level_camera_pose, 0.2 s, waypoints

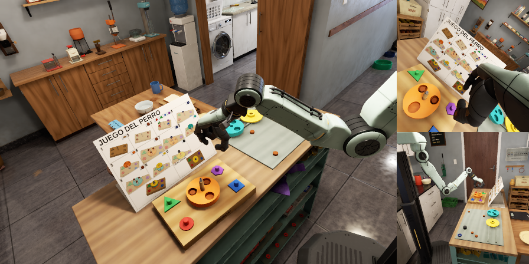R -18 499 578, -3 100 -3, -76 -1 65, 16, tips 22 32 128, 23 81 131, 8 52 89, -14 48 80. Base. Camera 1590, -8 59 80, 99 13 0
R495625394497600497424499565016t500500500i500500500m500500500r500500500 B500500500

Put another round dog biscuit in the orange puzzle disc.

R507624405497600497426500567016
